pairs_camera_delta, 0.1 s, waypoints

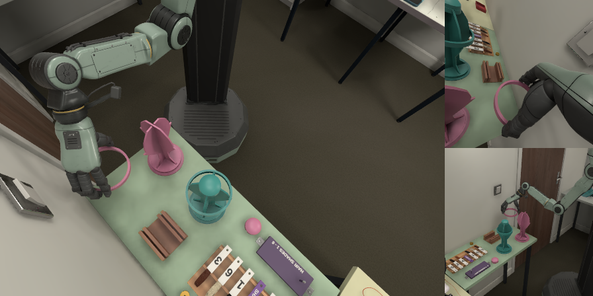R -309 53 634, -3 41 91, 8 91 -41, 115, tips 19 -14 146, 27 125 149, 5 125 150, -16 120 145. Base. Camera 824, 8 -40 -92

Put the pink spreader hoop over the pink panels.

position x=+27 y=-52 z=-50 rotation rx=+0.0 ry=+3.3 rz=+6.8 grip=-11 thumb thumb_x=+0 thumb_y=+13 thumb_z=+3 index index_x=-1 index_y=-8 index_z=+2 middle middle_x=+0 middle_y=-4 middle_z=+0 ring ring_x=+0 ring_y=+0 ring_z=+0 | base forward=+0 left=+0 turn_left=+0.0
